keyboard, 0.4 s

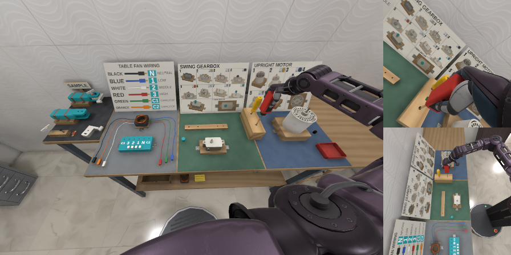R 352 394 455, -2 100 0, -3 0 100, 36, tips 13 13 105, 17 61 105, 2 63 105, -11 62 102, -23 57 92. Base. Head -17 52. Camera 1450, 0 79 61, 100 0 0

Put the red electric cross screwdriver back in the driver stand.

> f41 x15 thumb -1 0 -1
